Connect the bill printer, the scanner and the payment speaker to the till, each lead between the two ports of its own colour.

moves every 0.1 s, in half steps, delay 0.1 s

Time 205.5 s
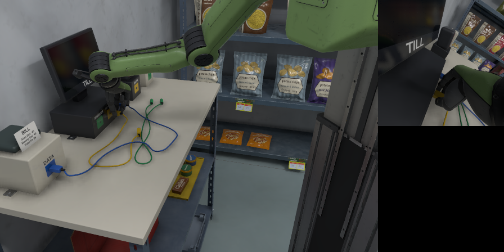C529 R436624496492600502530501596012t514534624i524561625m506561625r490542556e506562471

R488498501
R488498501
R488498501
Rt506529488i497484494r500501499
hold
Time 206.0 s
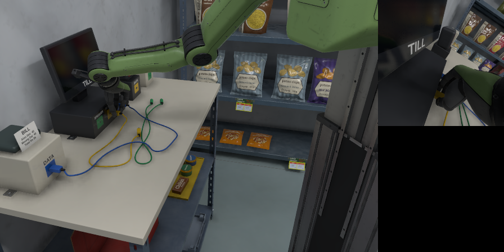C529 R436624496492600501530501595012t512534624i524560625m506561625r490542556e505562470

hold
Rt509537481i496480491m499480489
R491496497t511546471i495475487m499475485
R489496495499500503500t511547470i496474487
R485496496i496473487m499474486
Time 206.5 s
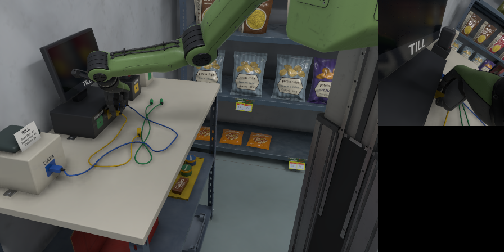C529 R436624496492600501530501595011t514534624i524560625m505561625r490543555e505562470

R479496497498498504500
R474496498
R472496497498498504500
R469496497t510547470i495474488
R469496497
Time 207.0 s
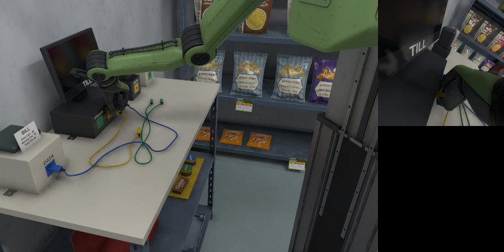C529 R435624496492600500531502595011t511535623i524560625m507562625r490543555e503561470

R469496497499496506500
R467496493497496507500
R467496493
hold
hold
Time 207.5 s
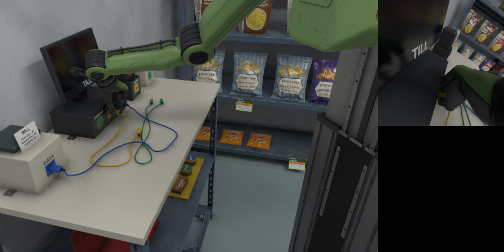C529 R434624497492600500531503595010t507536623i523560625m507563626r490543555e502561469

R467496491
R466496489
hold
hold
R465496487
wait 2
R476498489t515543474i496475488m497473485
R487498492502496503500t513537480i497479490m498477488
R498498494503496501500t512530486i497483493m498480491
